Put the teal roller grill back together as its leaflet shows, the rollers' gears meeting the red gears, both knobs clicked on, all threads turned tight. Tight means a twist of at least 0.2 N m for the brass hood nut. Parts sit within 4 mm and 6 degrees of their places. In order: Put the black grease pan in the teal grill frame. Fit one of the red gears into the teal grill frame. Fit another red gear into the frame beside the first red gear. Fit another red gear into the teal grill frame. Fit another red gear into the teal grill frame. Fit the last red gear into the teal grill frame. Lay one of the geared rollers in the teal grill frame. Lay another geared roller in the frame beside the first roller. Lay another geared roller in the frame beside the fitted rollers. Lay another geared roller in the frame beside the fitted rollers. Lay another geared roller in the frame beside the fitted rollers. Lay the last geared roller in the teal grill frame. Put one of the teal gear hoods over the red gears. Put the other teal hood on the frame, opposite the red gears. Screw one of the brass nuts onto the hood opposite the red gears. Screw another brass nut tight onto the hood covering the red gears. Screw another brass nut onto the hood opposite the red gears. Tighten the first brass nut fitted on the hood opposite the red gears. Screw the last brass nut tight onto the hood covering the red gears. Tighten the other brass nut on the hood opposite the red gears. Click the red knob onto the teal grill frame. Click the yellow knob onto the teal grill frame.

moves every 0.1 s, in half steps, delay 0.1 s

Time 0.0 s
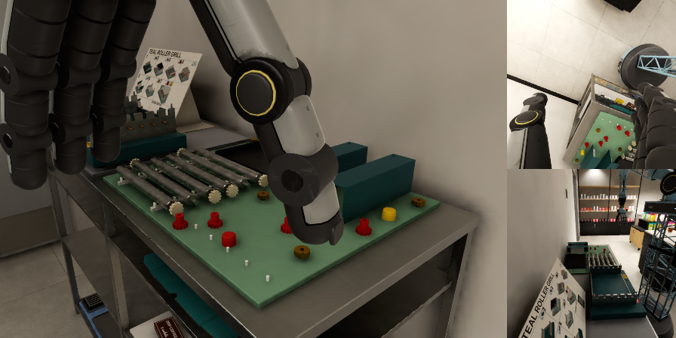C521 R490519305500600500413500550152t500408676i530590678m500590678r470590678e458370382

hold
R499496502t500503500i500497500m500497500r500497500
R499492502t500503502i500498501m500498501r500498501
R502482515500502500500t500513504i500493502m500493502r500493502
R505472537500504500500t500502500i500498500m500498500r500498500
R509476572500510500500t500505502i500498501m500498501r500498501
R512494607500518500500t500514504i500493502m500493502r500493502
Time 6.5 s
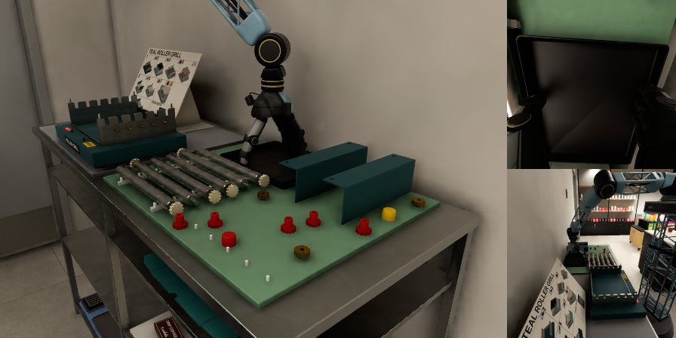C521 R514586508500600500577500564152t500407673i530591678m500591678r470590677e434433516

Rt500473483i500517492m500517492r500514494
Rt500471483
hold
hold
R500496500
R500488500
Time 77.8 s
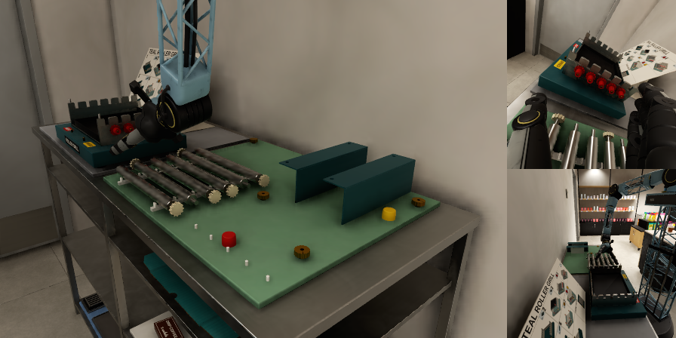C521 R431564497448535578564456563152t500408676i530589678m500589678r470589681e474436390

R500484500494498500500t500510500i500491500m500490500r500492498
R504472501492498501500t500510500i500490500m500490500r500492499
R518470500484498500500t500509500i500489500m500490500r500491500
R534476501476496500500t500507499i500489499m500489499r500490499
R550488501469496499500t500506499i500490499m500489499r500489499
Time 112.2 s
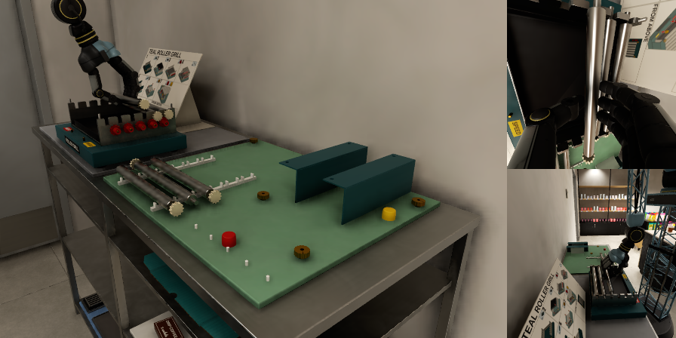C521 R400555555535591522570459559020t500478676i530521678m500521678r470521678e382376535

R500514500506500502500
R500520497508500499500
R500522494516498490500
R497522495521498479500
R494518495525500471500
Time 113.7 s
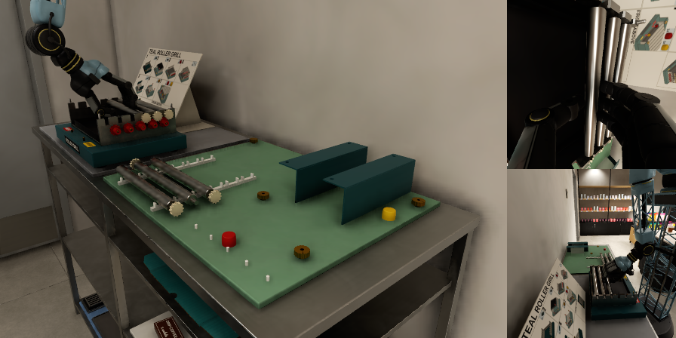C521 R399562554553574542557433547022t500476676i530522678m500522678r470522677e379398541

Rt500499500i500501500m500501500r500501500
R500498500t500499500i500501500m500501500r500501500
R498498499t500497500i500503500m500503500r500503500
R495494496t500497500i500503500
R489482491t500497500m500502500
R483464483500500503500
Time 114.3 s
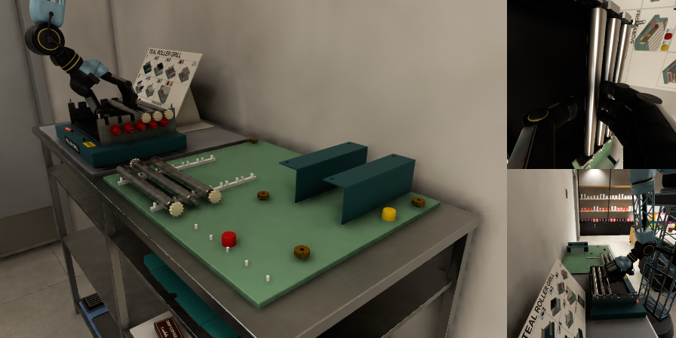C521 R398561554553574542557433547028t500473676i530525678m500525678r470525678e378396541

R490442469496500507500m500501500e519436482
R503430457488500514500r500501500
R532438443479500524500
R557456430471500536500
R570476426467500540500
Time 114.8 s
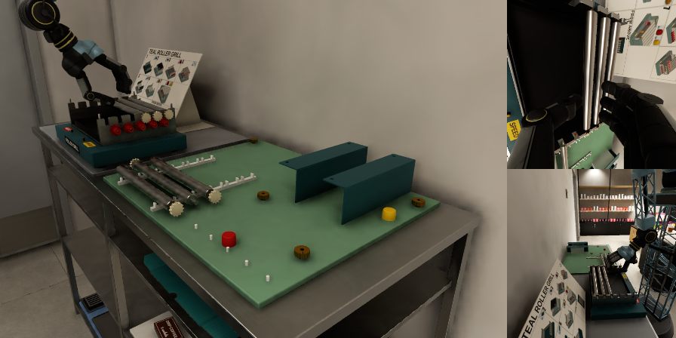C521 R400548543543584534565445553030t500472676i530526678m500526678r470526678e392374531

R569488430466500542500
R564496436466500542500e596448427
R559498442467500540500
R560500444470500540500
R562502445470500540500
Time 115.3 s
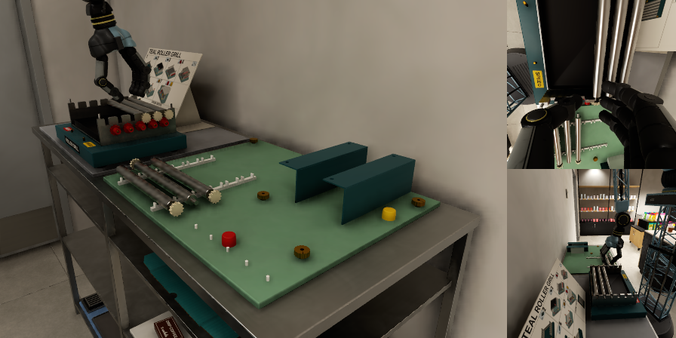C521 R415546526511599508577487563030t500472676i530526678m500526678r470526678e413361515

R564504439467500540500
R571506432467498540500e558532477
R580508421468500539500e590544459
R594510402474500530500e596546449
R600514393481500521500e587544446
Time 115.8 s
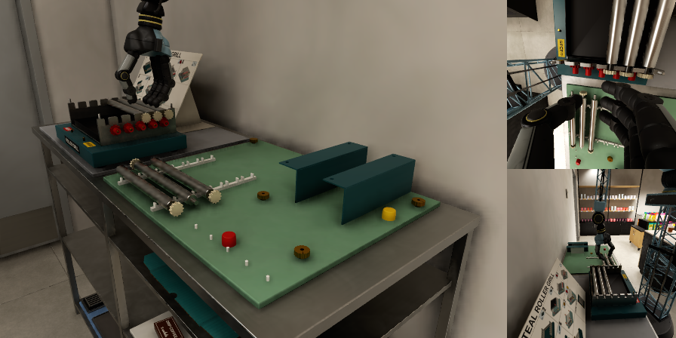C521 R432547508477596481574530561030t500472676i530526678m500526678r470526678e430369507

R594520393489500512500e580544445
R590528398e573540444
R586546402e569548446
R577564413e565562451
R554582433e555580465
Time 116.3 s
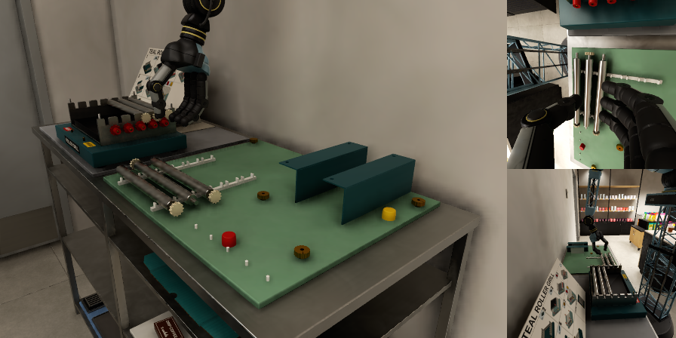C521 R455555482470592475571539559030t500472676i530526678m500526678r470526678e449381492

R531590453e541586480
R511582472e526576491
R499562486e514558499
R495536493e505534504
R497514497
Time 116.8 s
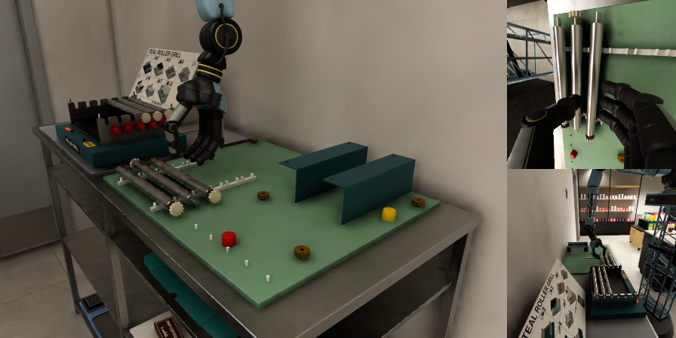C521 R461575473469592475571539559030t500472676i530526678m500526678r470526678e456398489

hold
hold
hold
hold
hold
R498504499
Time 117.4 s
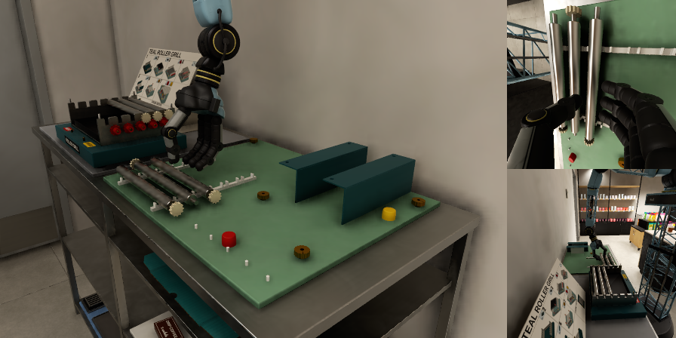C521 R460575472470592475571539559030t500472676i530526678m500526678r470526678e456398490

R497510497
R493524496
R490534494
R488538492
R488532492
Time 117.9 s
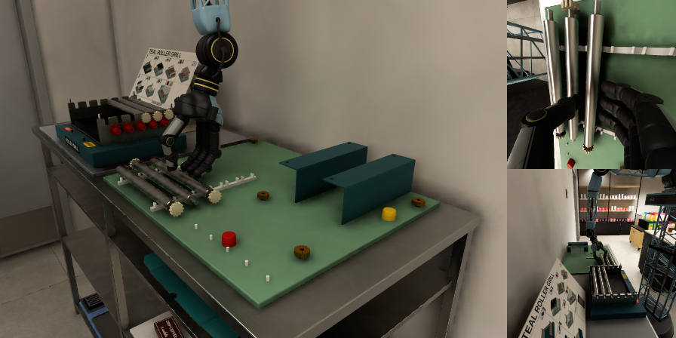C521 R459582471470592475571539559030t500472676i530526678m500526678r470526678e457404490

R494520495
R497510497
hold
hold
Rt500504500i500497501m500497501r500498501
Rt500505500i500496501m500496501r500496501
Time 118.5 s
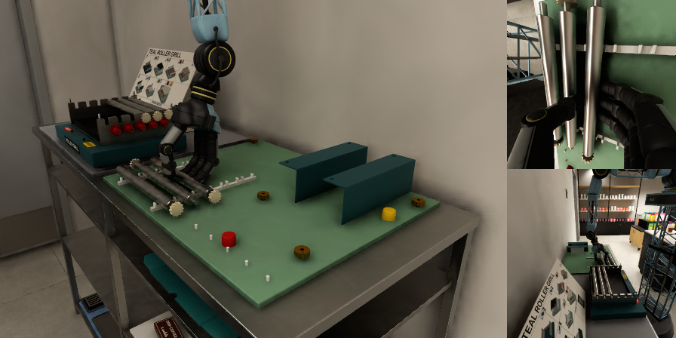C521 R458584471470592475571539559028t500473676i530524678m500525678r470525678e457407489

R498502499499500502500t500505500i500495500m500496500
Rt500501500i500499500m500499500r500499500
R500500500t500505498i500497499m500498499r500498499
Rt500511496i500494498m500495498r500496498
Rt500515494i500492497m500492497r500493497
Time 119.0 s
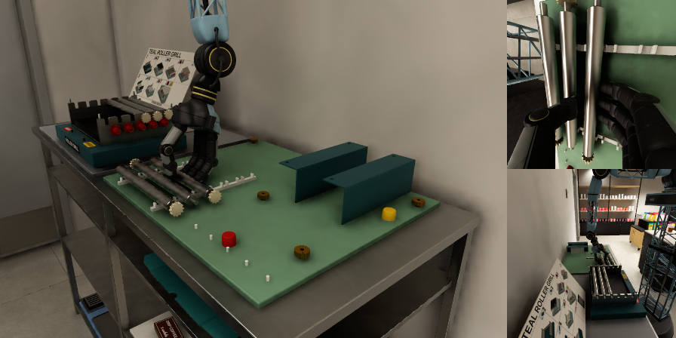C521 R458585470470592475571539559021t500477675i530522678m500522678r470522678e457407490

Ri500492497
R500498500t500515495i500491497m500491498r500492498
R500494500t500516494
R499474502501500498500i500490497m500491497
R497446503503500497500t500515494
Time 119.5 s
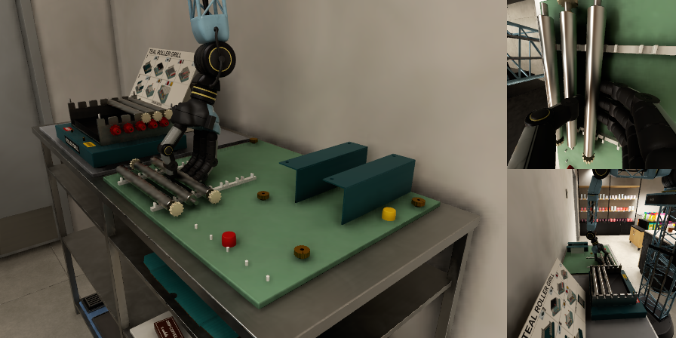C521 R458583470470592475571539559019t500478675i530521678m500521678r470521678e457405490

R493416508505500494500t500514495i500491497e479410508
R485392517509500489500t500513495m500492497e456386525
R470384535510500485500i500492498r500493498e441372531
R450394557512500481500t500512496e436376524
R433414577514500478500e437394520
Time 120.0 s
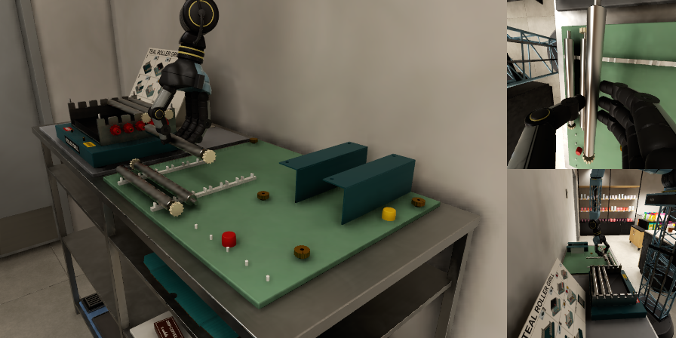C521 R452558478481597483575526561019t500478675i530521678m500521678r470521678e447377494

R419440591517500478500e439420524
R413460602518498476500t500512496m500493498
R407476605518498476500t500511496i500493498r500494498
R406482609520500475500
R406490609520500475500
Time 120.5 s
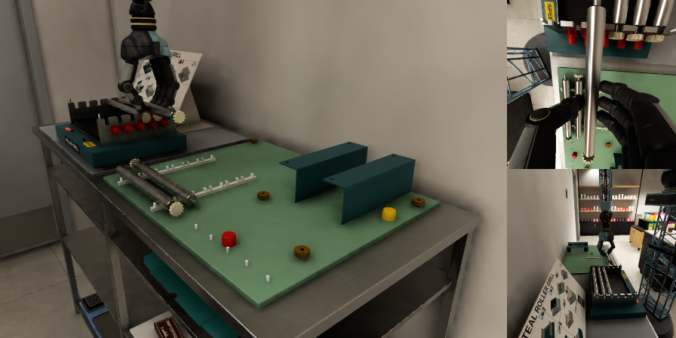C521 R430548504503600499577499564020t500478675i530521678m500521678r470521678e431363502

R406492609521500473500m500494498
R406494609520500475500t500510496
R408492608518500476500
R409490606517500478500r500495498
R411492601514500481500
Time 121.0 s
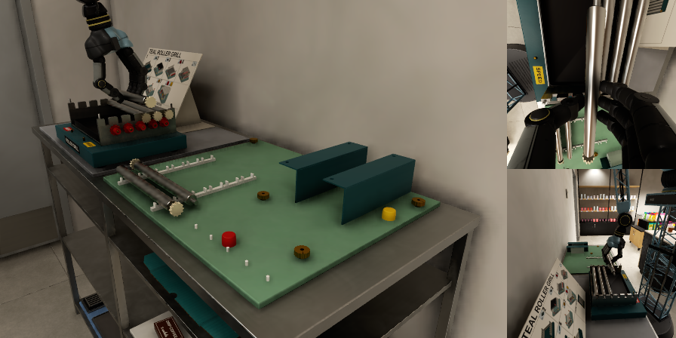C521 R407546532525596515574472561020t500478675i530521678m500521678r470521678e407365521

R421498593512500484500
R435510576509498487500
R458526551508498491500t500512496r500494498
R479532527
R494522510
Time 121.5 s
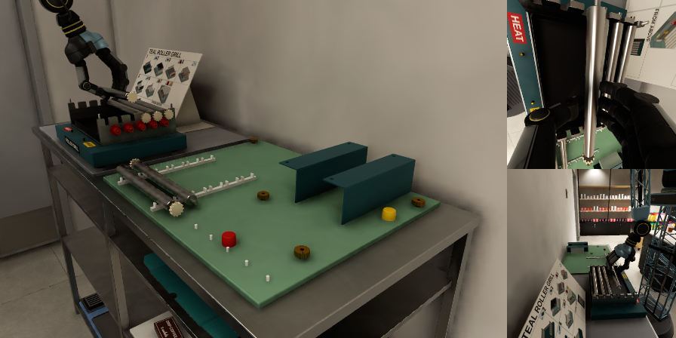C521 R393550549534591522570460559020t500478675i530521678m500521678r470521678e387372532

R499510502
hold
hold
hold
hold
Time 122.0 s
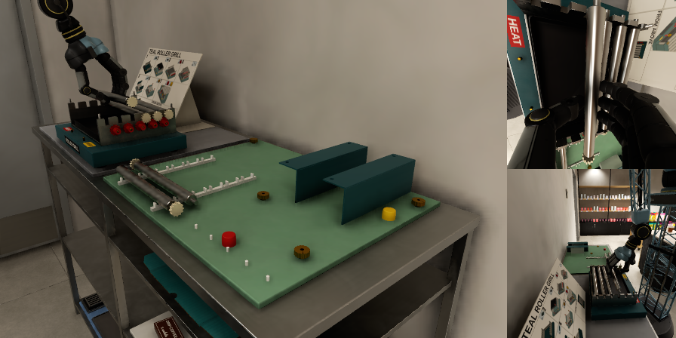C521 R393551549534591522570460559020t500478675i530521678m500521678r470521678e387373533

hold
hold
R500500500
R500504500500502497500
R500508500
R498512499
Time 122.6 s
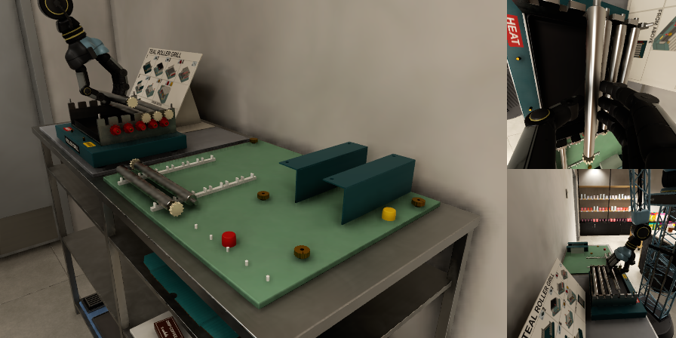C521 R393552549535591522570459559020t500478675i530521678m500521678r470521678e386374533

R500516500
R500516500502500501500
R499514502503500503500
R498516499506500502500
R500520497511500499500
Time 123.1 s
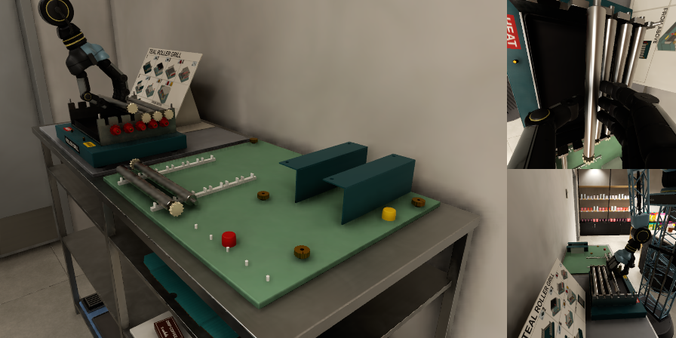C521 R393556550534591523570459558020t500478675i530521678m500521678r470521678e389379534

R500522494515500489500e516552509
R498520496521500479500e487566521
R493518496524500473500e458578530
R494516498525500471500e448576532
R495512496517500478500e459560522
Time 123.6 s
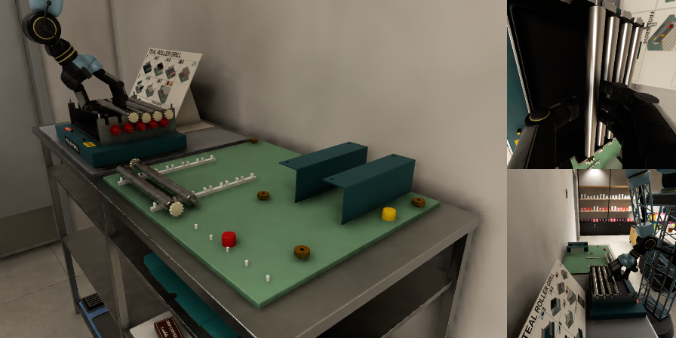C521 R392561549549579538562438549020t500477675i530521678m500521678r470521678e385395539

R498506496509500487500e477538511
R500500500504500495500
R500498500
hold
hold
Rt500506498i500497499m500497499r500497499
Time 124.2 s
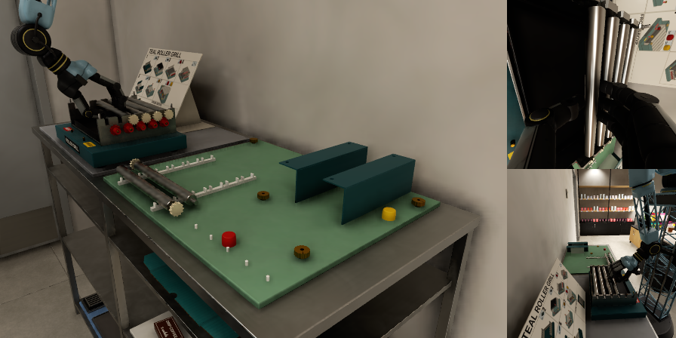C521 R392562549553574542558433546020t500477675i530521678m500521678r470521678e383400541

Rt500501500i500499500m500499500r500499500
Rt500499500i500501500m500501500r500501500
R498498499
Rt500500499i500502500m500502500r500502500
Rt500499500m500502500r500502500
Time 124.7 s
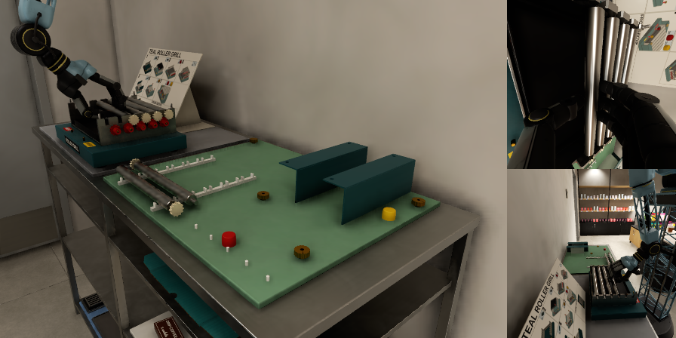C521 R392562549553574542558433546023t500475676i530522678m500522678r470522678e382400541

R498498499t500497500i500503500m500503500r500503500
R497494497t500497500r500502500
R489482491i500503500
R483466483499500502500m500501500r500501500
R488444468495500506500m500501500
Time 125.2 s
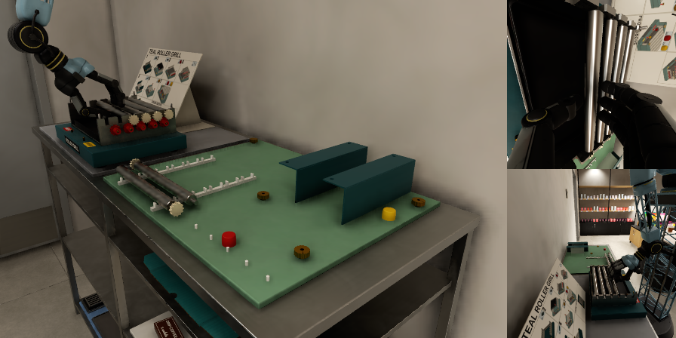C521 R390558547552574541558433546029t500473676i530525678m500525678r470525678e381396540

R503430454489500512500
R530440441480500523500t500499500
R555458431472500534500
R568474429468500539500
R565486432467500540500
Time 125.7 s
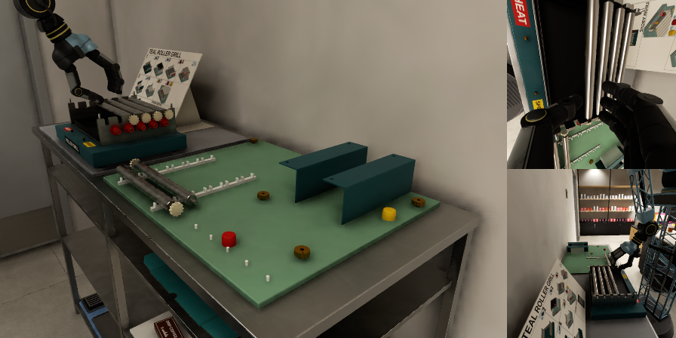C521 R397546532535590527570456556030t500472676i530526679m500526678r470526678e400372527

R560496438467500540500
R557498441468500539500e574454434
R557500444468498539500e553468448
R557502444468500539500
R559502442470500537500
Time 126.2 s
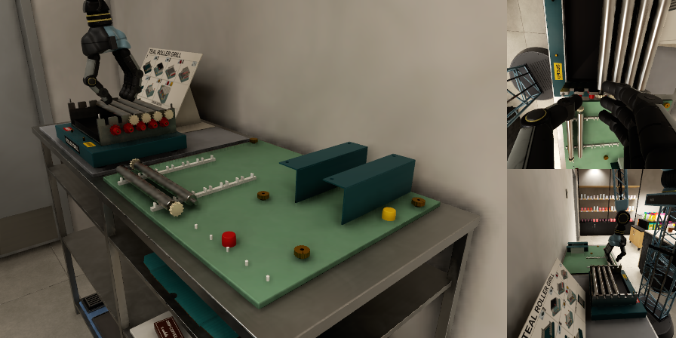C521 R411546516502600501577498563031t500472676i530526679m500526678r470526678e416361513

R563504438470500537500e524516494
R569508430470500537500e546532487
R582510413472500534500e569542473
R591512399478500525500e580546461
R595516392485500517500e581540451
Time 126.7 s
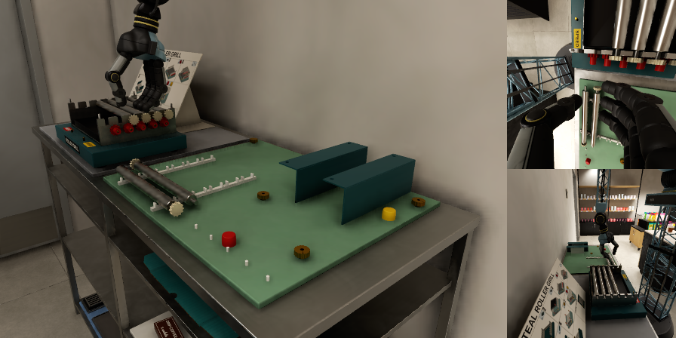C521 R429548496473594478573535559031t500472676i530526679m500526678r470526678e429368507

R591524391
R586538397
R579552404
R563572422
R543590442
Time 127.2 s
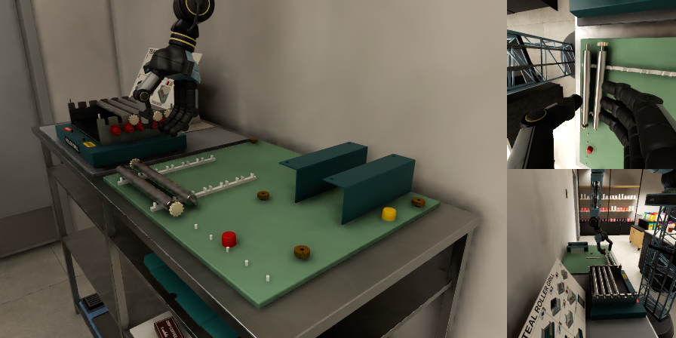C521 R450559471470592476571539558031t500472676i530526679m500526678r470526678e449381493

R519590463
R503574479
R495548490
R495524496
hold
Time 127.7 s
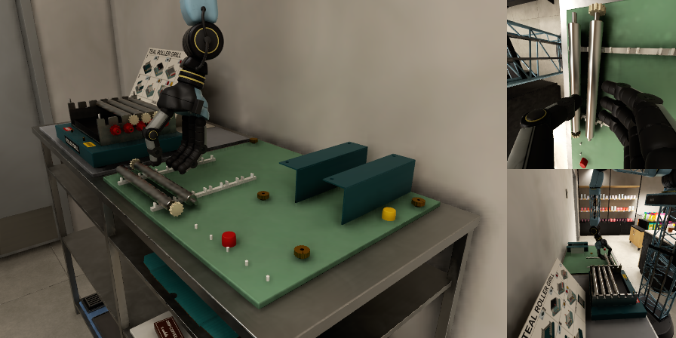C521 R452575465470592475571539558031t500472676i530526679m500526678r470526678e455397490

hold
hold
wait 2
R498504499
R497510497
R493524496
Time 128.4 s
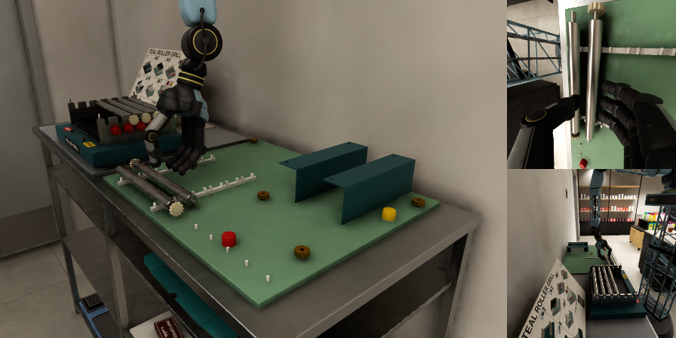C521 R451576465470592475571539558031t500472676i530526679m500526678r470526678e455398490

R490534494
R488538489
R491532492500498500500
R492522493
R497510497500500500500
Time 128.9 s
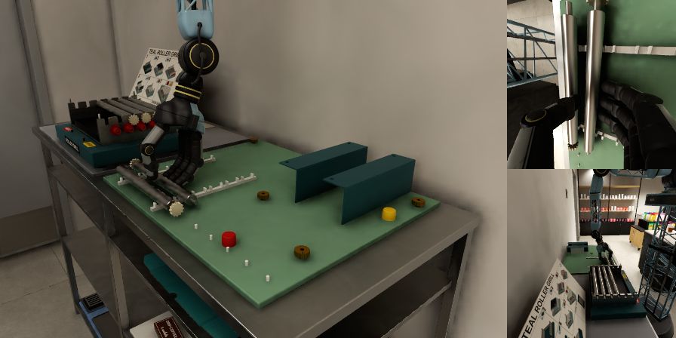C521 R449584463470592475571539559031t500472676i530526679m500526678r470526678e457406490

hold
hold
Rt500503500i500496500m500497500r500497500
Rt500505500i500495500m500495500r500496500
Ri500495500r500496500
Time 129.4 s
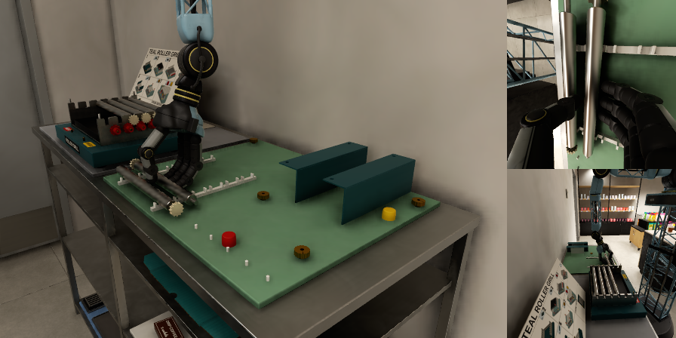C521 R449584463470592475571539559028t500473676i530524678m500525678r470524678e457406490

Rt500505500m500496500r500496500
Rt500503499i500498499m500499500r500499500
Rt500511496i500494498m500495498r500495498
Rt500519492i500490496m500491496r500491496
Rt500516493i500491497m500492497r500492497
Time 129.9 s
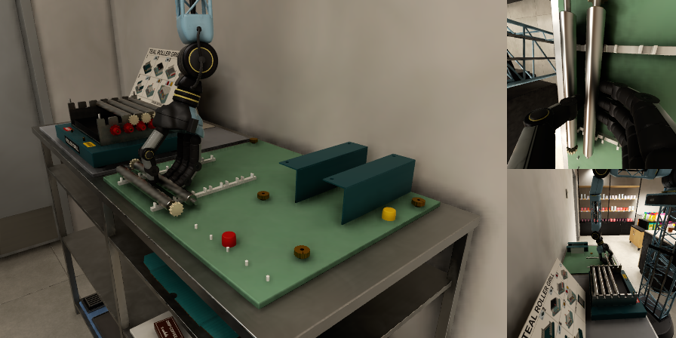C521 R449585463470592475571539559020t500477675i530521678m500521678r470521678e457406490

R500498500t500516494i500490497m500491497r500491497
R500494500
R499474502
R499446502
R495414506500508497500
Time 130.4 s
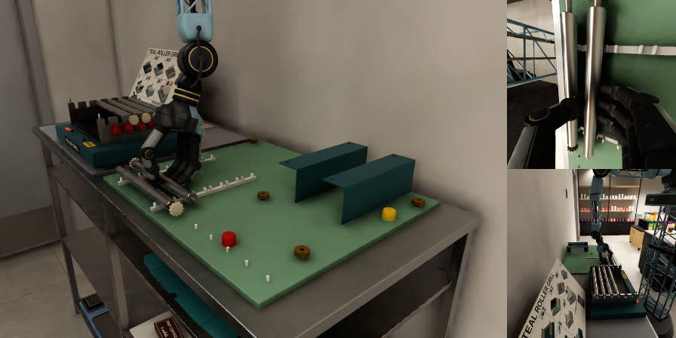C521 R449582463470592475571539559019t500478675i530521678m500521678r470521677e456401490

R489388512497518492500
R480382525495534485500
R468392539494550479500
R458412548493562475500
R455434554494566473500
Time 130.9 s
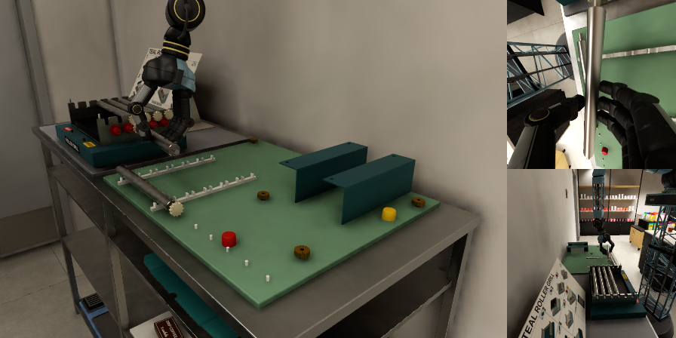C521 R444555469476595480589530535019t500478675i530521678m500521678r470521677e445372493

R453454560497568473500
R451466561498568475500
R451474558501570477500
R451482558503570479500
R453486557504570480500
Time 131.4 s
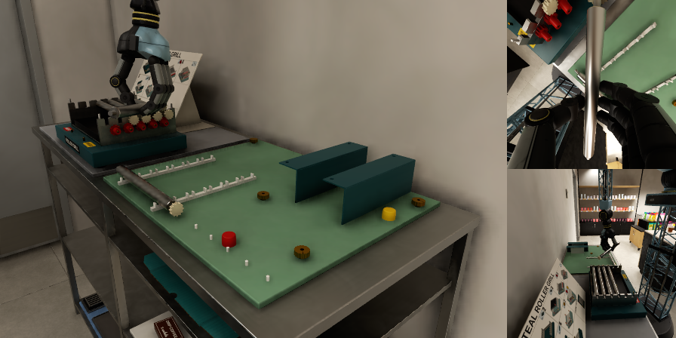C521 R432545485489599489596508474019t500478675i530521678m500521678r470521677e434360497

R454490555506568481500
R455492554509568481500
R457494552512568484500
R457494552513568485500
R457494555515568486500
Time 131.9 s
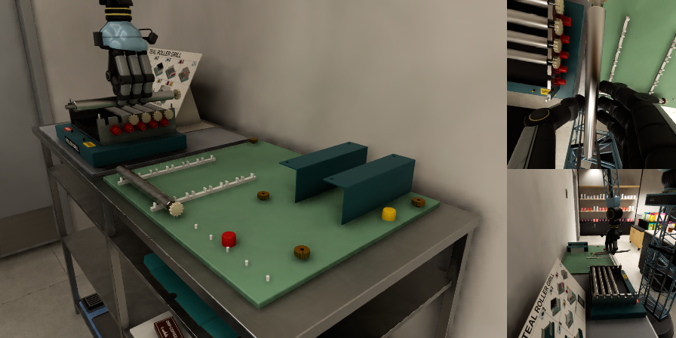C521 R420543499503600498564497423019t500478675i530521678m500521677r470521677e446363485

R453496560518570486500
R453498560521570489500
R451498558522570490500
R451498558524570491500e535586496
R447498563525568493500t500514495r500492498
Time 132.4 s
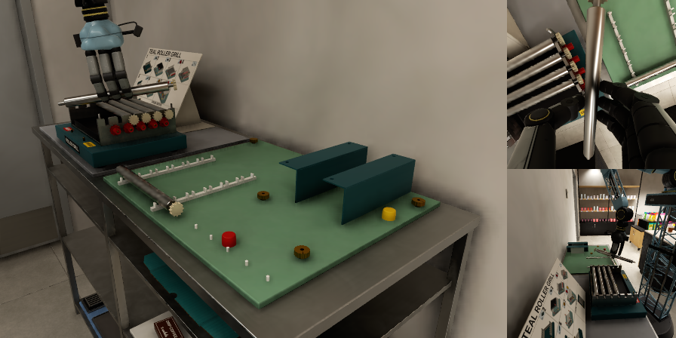C521 R409542514516598507506506400019t500478675i530521678m500521677r470521677e457380480

R445498566528568493500
R442498569529568494500
R438500573531568495500
R438508576530562497500
R440520575528556498500
